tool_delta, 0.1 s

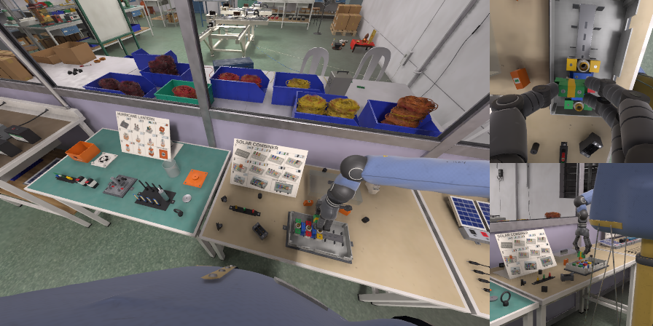R 350 777 300, 1 100 -1, -23 -1 -97, 39, tips 0 -31 176, 15 31 178, -15 31 178. Base. Camera 905, 0 77 64, 100 1 0

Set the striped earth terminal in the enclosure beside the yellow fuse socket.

R544519506500501500485t500508498i500493498m500492498 B500500500
